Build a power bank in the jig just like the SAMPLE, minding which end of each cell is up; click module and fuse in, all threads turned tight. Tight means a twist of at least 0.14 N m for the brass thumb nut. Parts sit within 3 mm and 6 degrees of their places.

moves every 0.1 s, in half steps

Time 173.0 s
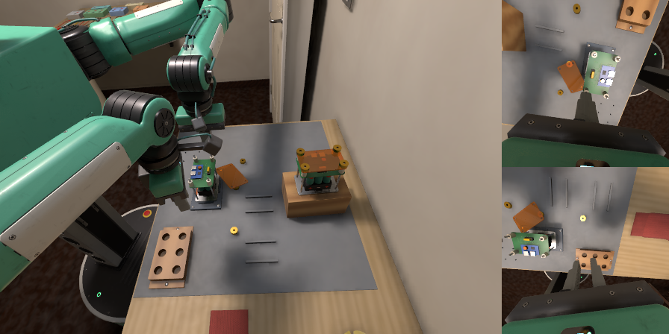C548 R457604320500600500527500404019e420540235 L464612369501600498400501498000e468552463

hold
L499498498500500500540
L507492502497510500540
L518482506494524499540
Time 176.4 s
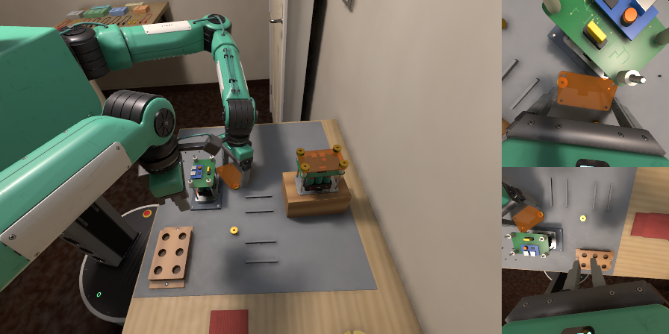C548 R457604320500600500527500404019e420540235 L476645372483597485443503582103e465574470

L499500498497500500490
hold
hold
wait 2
L501486502
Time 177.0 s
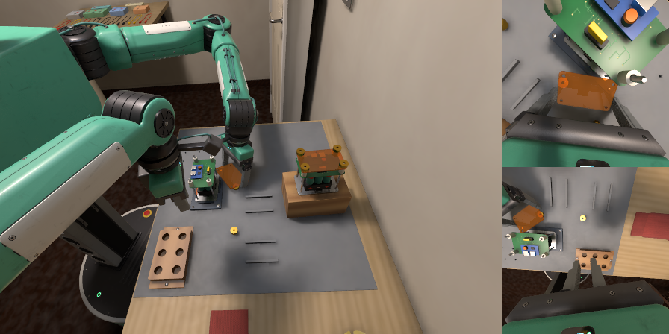C548 R457604320500600500527500404019e420540235 L476645372483597484443503582103e465574470

L505470503
L514454511
L521448516
L519456513e498476507
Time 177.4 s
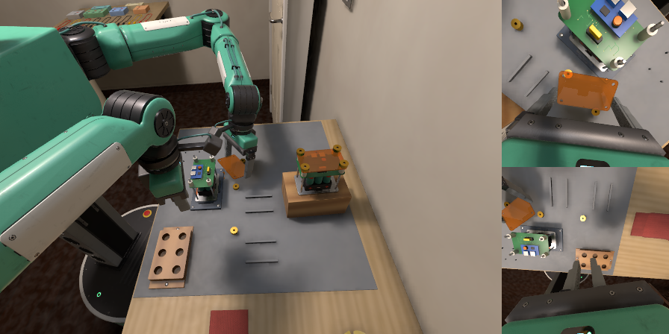C548 R457604320500600500527500404019e420540235 L480635375483597484443504582103e464571472

L513470510
L507484505
hold
hold
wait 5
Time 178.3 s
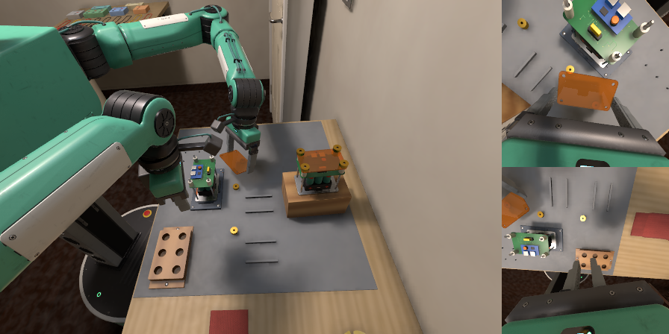C548 R457604320500600500527500404019e420540235 L482633376483597484443504582103e463568473

hold
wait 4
R496484488 L497478500500504497500
R493472472 L494456499503510495500
R486470442 L485438491506520492500
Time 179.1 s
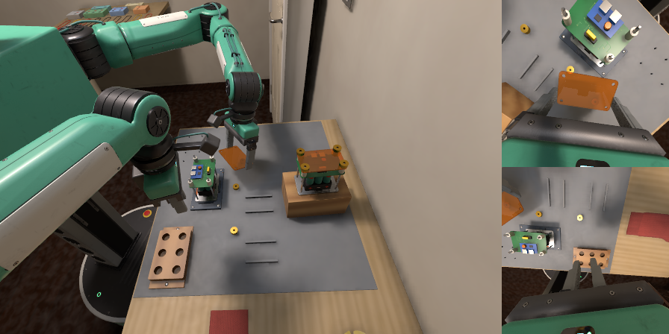C548 R457600316500600500527500404019e418539233 L481627376485598486448504585103e463566473

R480480416 L472430481508530491500
R479494401 L459436472510534490500e519460466
R479508401 L448448465508536488500
R481522410e433518449 L443460461508536488500
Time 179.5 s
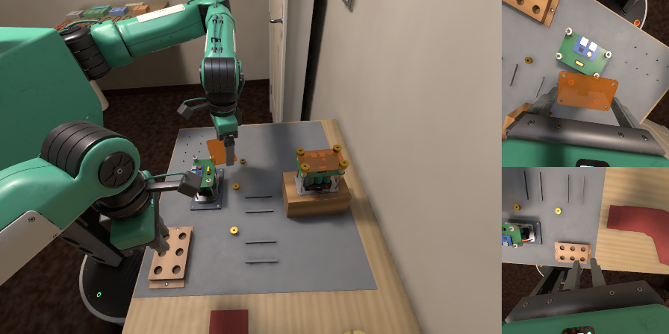C548 R452600295500600501527501404019e403542219 L472614369492600496472502596103e467558466

R485532427e443518459 L439474460507534487500
R489534455e468522477 L439496460504534486500
R495528481 L445514465504530489500
R499514496 L467524478502520493500
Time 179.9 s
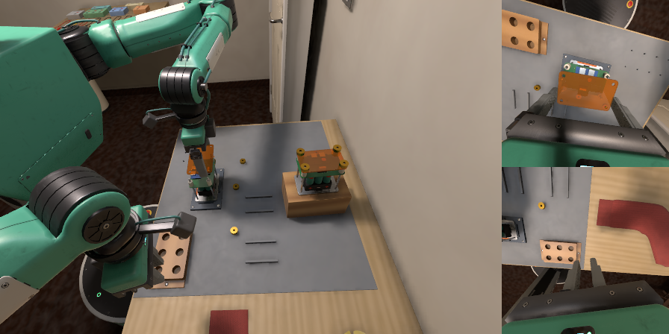C548 R451607286500600501527501404019e394546213 L460615361501600501496499600103e472554454

R498504501 L487526493500510497500
R497498503499500498500 L496516501499504498500
R497498503
R498498501
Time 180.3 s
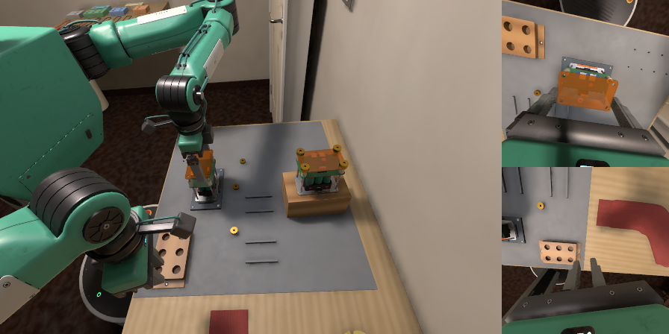C548 R451607286500600500527500404019e394546213 L459618361502600501499499600103e473556452

hold
hold
hold
R498498504 L500498503
hold
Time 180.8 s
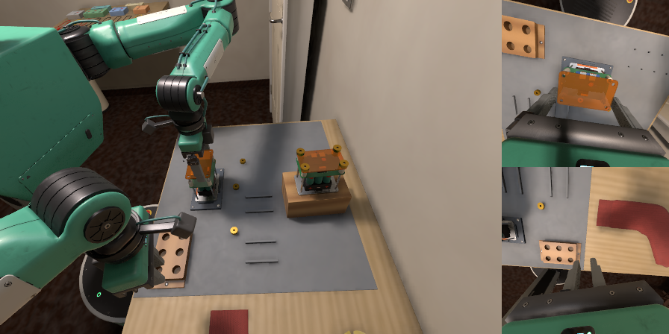C548 R451607287500600500527500404019e394546213 L459618361502600501499499600103e473556452

hold
hold
R498498501
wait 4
L498500501
L498504501
L498508501
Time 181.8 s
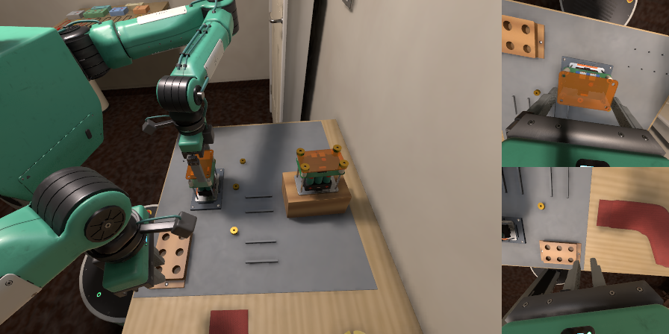C548 R451607287500600500527500404019e394546213 L459618361502600501499499600103e473556452

L498508501
L497508500
L497508500
L498508501
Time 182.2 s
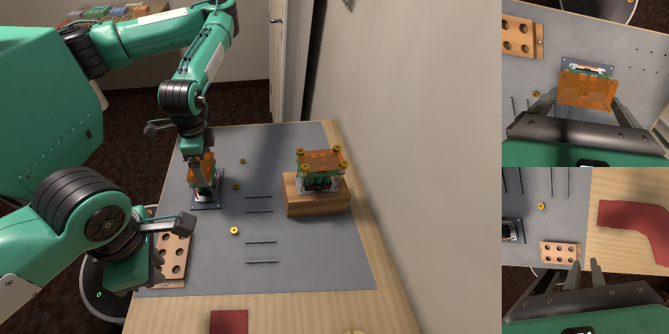C548 R451607287500600500527500404019e394546213 L459620361502600501498499600103e473558452

L498508501
L498508501
L498508501
L498506501
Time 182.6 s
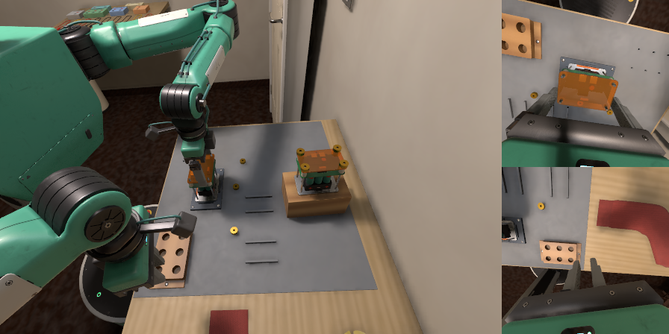C548 R451607287500600500527500404019e394546213 L459622361502600500498500600103e473559452

hold
hold
R509488514500484500513 L498502501500500500510
R521478532500462500500 L498496501
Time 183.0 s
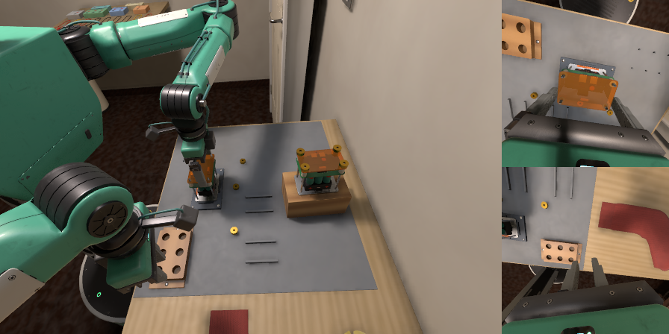C548 R452605288500600500535500406033e396546214 L459622361501600501498499600110e473559452

R540486558500440500500 L498480501
R554504580500424500500 L504462505500496500500
R558522587500418500500 L533460515500474500500
R555534584499416498500e584516568 L564466525500450500500e487480529
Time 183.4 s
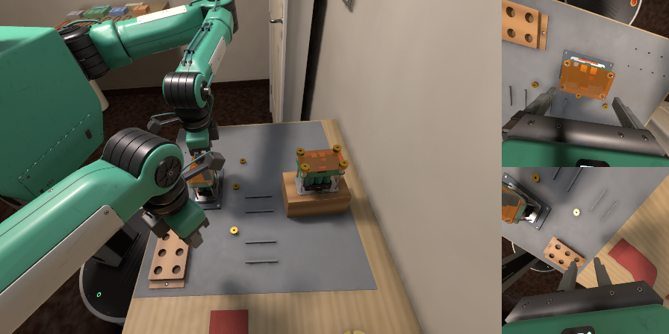C548 R464608305499600500580501441032e412547225 L465616362501600501485499599110e472556454

R553548578499416498500e576526567 L582476531500438500500
R550560571500416500500e567534567 L590490535502434499460
R542572561500416500500e554546557 L593500535502432499460
R536582551500416497500e546554553 L594502537500432500460
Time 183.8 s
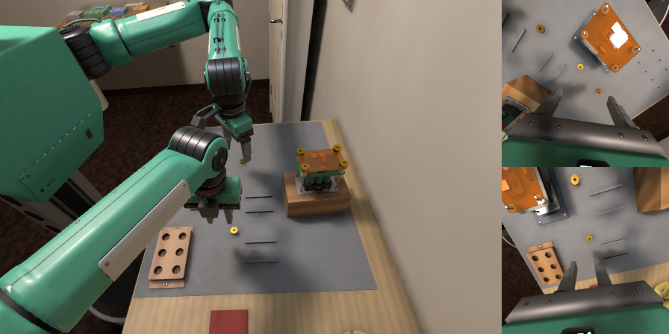C548 R475622320499600500600501501032e427554239 L485614370500600501438499579077e470554460

R525590537502420499500e533554540 L593504535500434500460
R515586521500428500500 L593506535500434497464
R506566508500452497500 L592510534500434497500
R500542500500478497500 L591514532500434500500
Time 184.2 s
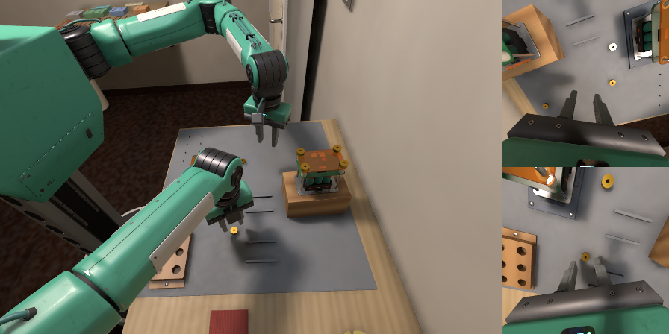C548 R478639324499600500590501544032e432564246 L506616378499600501408499538033e469556463

R497520497 L591516532502432499500
L591518532500432497500e509506480
L589524533500434497500
L589528533500434497500
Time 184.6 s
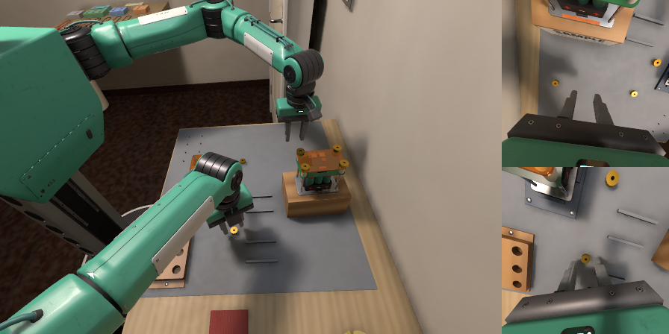C548 R478640324499600500589501545032e432566246 L527621385499600501401499488033e470558460

L586536530500434497500
L581544530500434497500
L565554522500436497500e514528460
R497498500 L547562516500444497500e512530461
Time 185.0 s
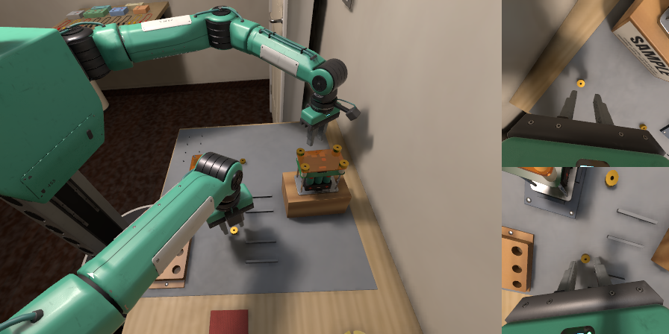C548 R478640324499600500589501545032e432566246 L543632391499600500419499442033e473564453

L523552507500466497500
L506534501500486497500
L497516497
L497502497500500500500
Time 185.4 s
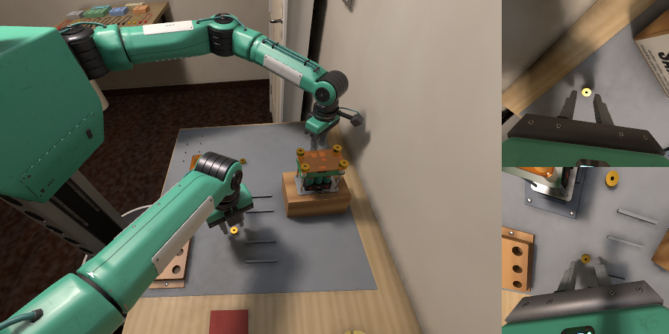C548 R478640324499600500589501545032e432565246 L546639392499600500426499433033e474568450

hold
L497498500
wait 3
R497498497 L496496498
hold
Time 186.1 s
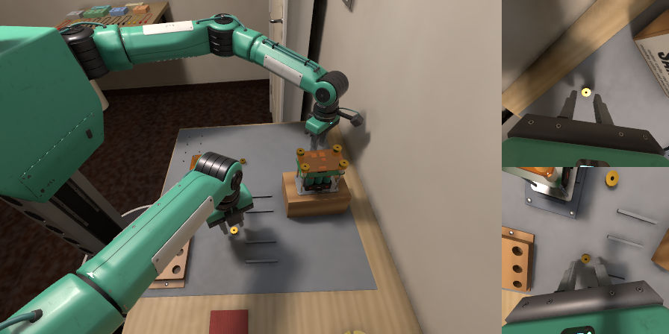C548 R478640324499600500589501545032e432565246 L546639391499600500426499433033e474568450

hold
hold
R497504500500494500500
R497510500500488500500
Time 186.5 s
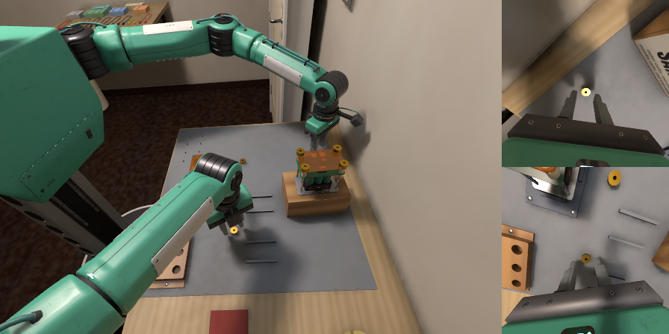C548 R478641324499600500588501548032e432565246 L545639391499600500426499433033e474568450

R498518501500486500500
R498524501500488500500
R497522500500492500500
R496514498
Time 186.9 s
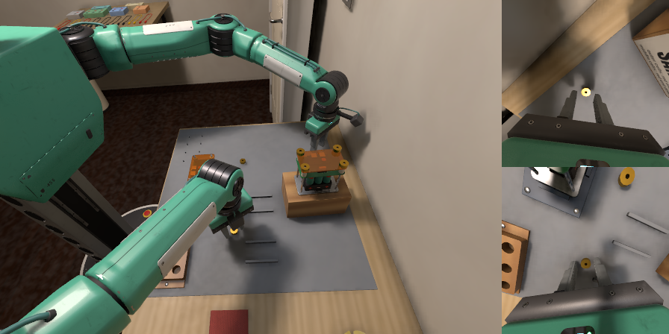C548 R478646324499600500584501555032e432568246 L545639391499600500426499433033e474568450

R499506498
hold
hold
R497498500502500499467
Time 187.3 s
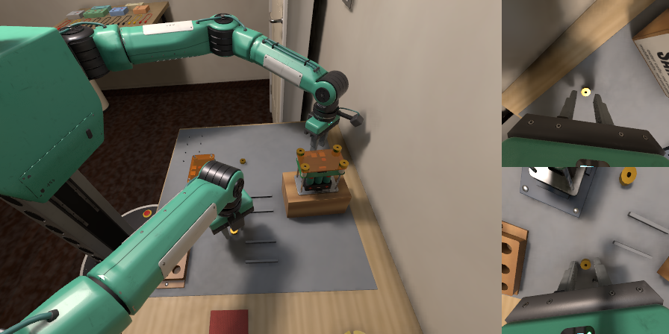C548 R478646324499600500584501555031e432569247 L545639391499600500426499433033e474568450

hold
hold
hold
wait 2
R497482500500494500500
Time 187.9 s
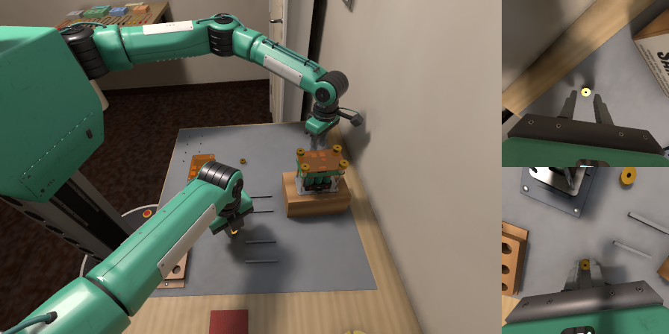C548 R478646324500600500583500555017e432569246 L545639391499600500426499433033e474568450

R497462500500484500500
R493440503500460500500
R485424510498436501500
R477420519498426501500
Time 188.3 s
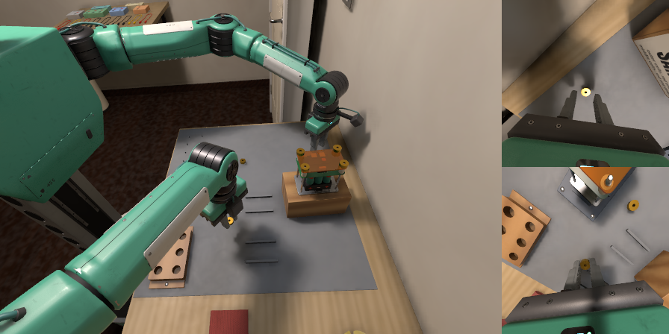C548 R476632325499600500558501581017e432562245 L545639391499600500426499433033e474568450

R469426528500424500500 L497498500
R461434534500424500500
R455438539500424500500
R449448544498424501500e512472524
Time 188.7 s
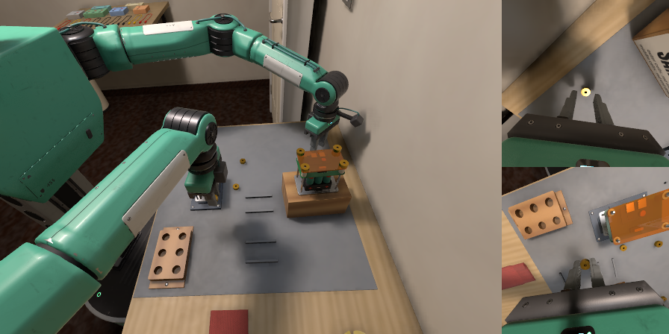C548 R467618334500600500504500600017e432555247 L545639391499600500426499433033e474568450

R447456549500424500500e512476524
R442468552500424500500e514488527
R440478554500426500500e518496535
R442496550498430501500e518502532
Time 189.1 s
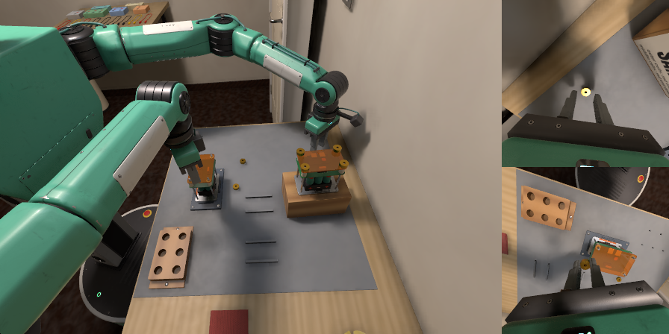C548 R455612345500600499449501586017e436551254 L545639391499600500426499433033e474568450

R452512542498438501500e518514532
R471522524501460502500e511516520
R488522507501482502500e504514505
R496514498e500510497
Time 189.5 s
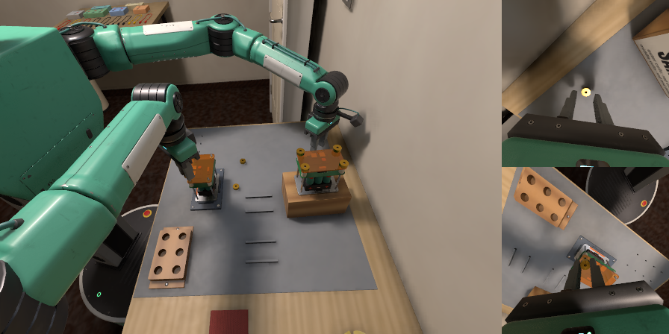C548 R450617349499600499428500570017e438553258 L545639391499600500426499433033e474568450

Re500510497
hold
hold
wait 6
R499502498
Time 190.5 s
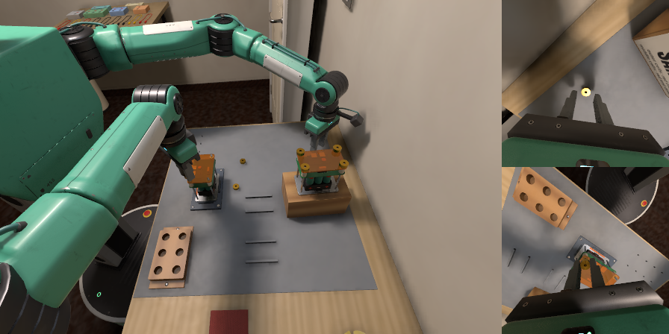C548 R450617349499600499429500570017e438554258 L545639391499600500426499433033e474568450

R499506498
R496506498
R496506498
R499508498
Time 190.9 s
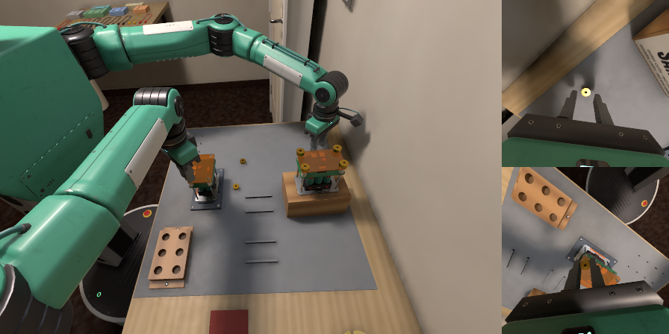C548 R450619349499600499429500570017e438555258 L545639391499600500426499433033e474568450

R499508498
R497506500
R497506500
R499498498
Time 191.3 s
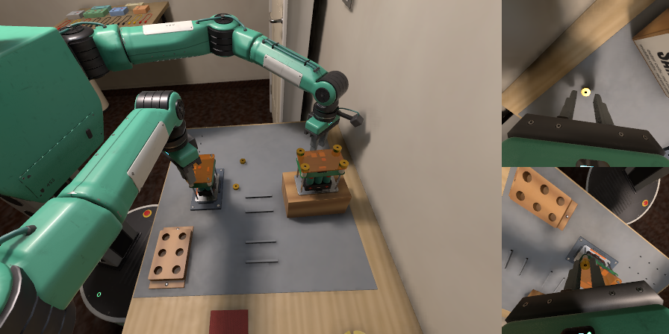C548 R450620349499600499429500570017e438556258 L545639391499600500426499433033e474568450

hold
hold
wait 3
R497498500500546500500
R497498500502592499500
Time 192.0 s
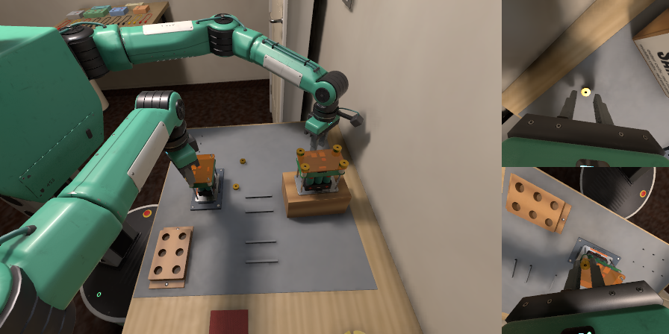C548 R450620349499600499448500585017e438556258 L545639391499600500426499433033e474568450

R497498500502606499500
R497498500500606500500e500494500
R497498500500608500500
R497498500500608500500
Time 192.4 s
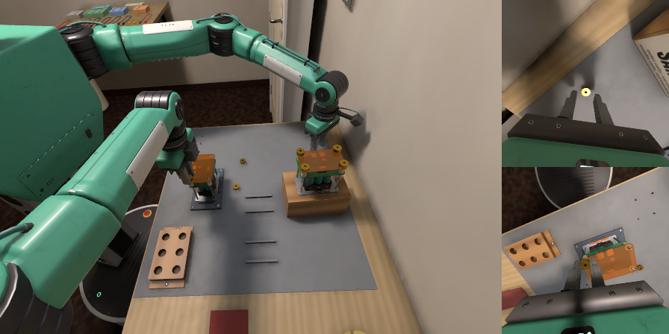C548 R450620349499600499526501596017e438555259 L545639391499600500426499433033e474568450

R499498498500606500500
R499498498500606500500e500494503
R497498500500608500500
R497498500500608500500
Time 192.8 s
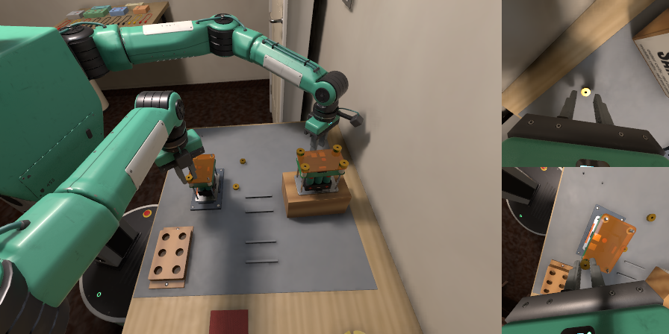C548 R450621349499600499588501547017e438553259 L545639391499600500426499433033e474568450

R497498500500608500500e500488503
R499498498500608500500
R499498498500608500500
R497498500500608500500
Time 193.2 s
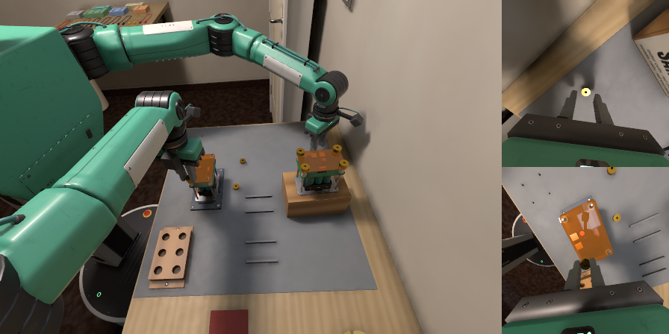C548 R450621349499600499594501467017e438551259 L545639391499600500426499433033e474568450

R497498500500608500500
R497498500500608500500
R497498500500608500500
R499498498500608500500e498488501
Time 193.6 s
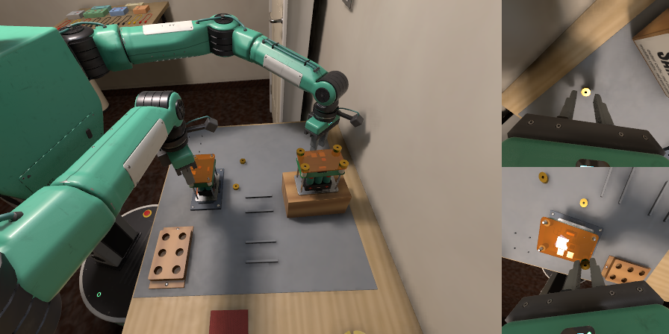C548 R450621349499600499540500408017e438550259 L545639391499600500426499433033e474568450

R499498498500608500500
R499498498500608500500
R497498500500608500500
R497498500500608500500
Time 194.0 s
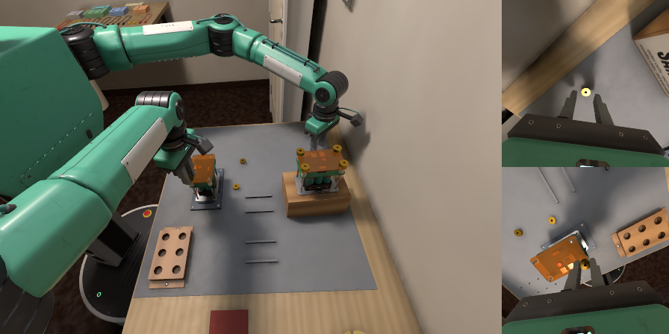C548 R450621349499600499460499409017e438548260 L545639391499600500426499433033e474568450

R497498500500608500500e498484501
R497498500500606500500
R496498498500606500500
R496498498500600500500
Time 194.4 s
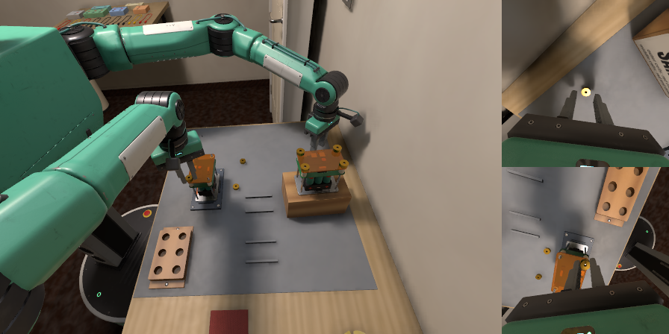C548 R450621349499600499406499466017e437544260 L545639391499600500426499433033e474568450

R499498498500562500500
R499498498500522500500
hold
hold
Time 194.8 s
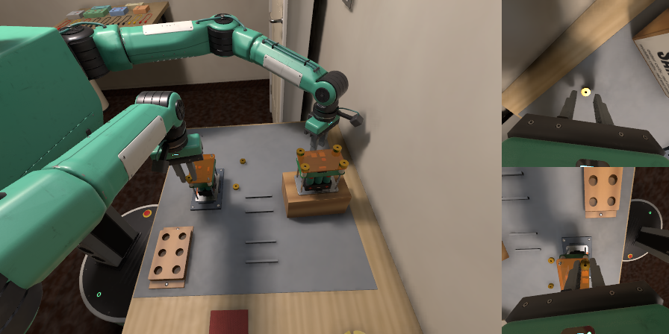C548 R450621349499600499401499484017e437544261 L545639391499600500426499433033e474568450

R499498498500454500510
R496498498499408498509
R496498498499392498500
R497498500500392500500
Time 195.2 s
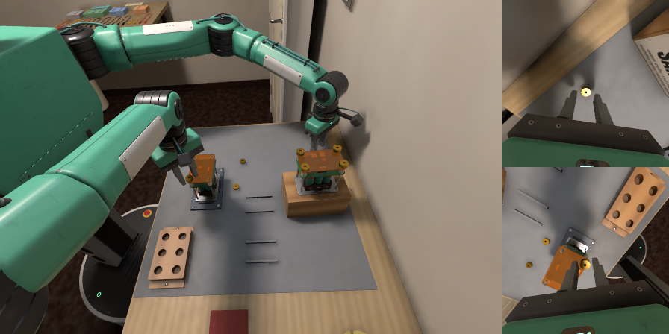C548 R450620349500600499424499435026e438546260 L545639391499600500426499433033e474568450

R499500498500392500500
R497500497500390500500e500510497
R496498498500390500500
R497498500500392500500
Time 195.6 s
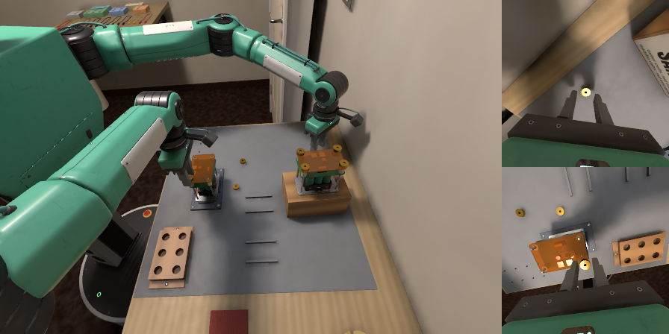C548 R450620349499600499507499400026e438548260 L545639391499600500426499433033e474568450

R497498500500392500500
R499498498500392500500
R497498497500392500500
R497498497500390500500
